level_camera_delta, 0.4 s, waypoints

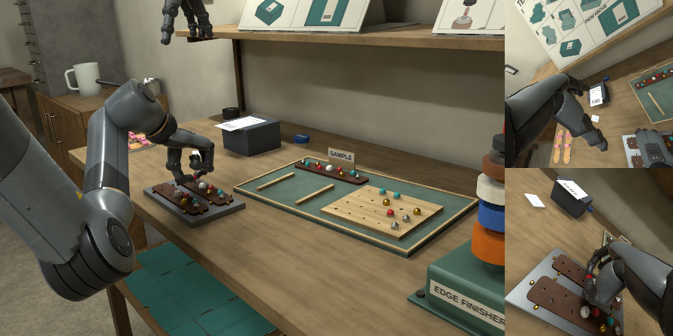R -147 357 908, 4 100 3, 81 -5 59, 1, tips 17 33 107, 25 56 109, 6 45 63, -14 42 57. L -140 68 989, 0 100 0, -57 0 -82, 96, tips 17 13 122, 29 -106 123, 6 -107 125, -18 -107 121. Camera 392, -3 35 94, 100 8 0

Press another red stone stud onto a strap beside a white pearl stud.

R499504500500500500499t501508498i499491494m500500500r500499500 L500500500
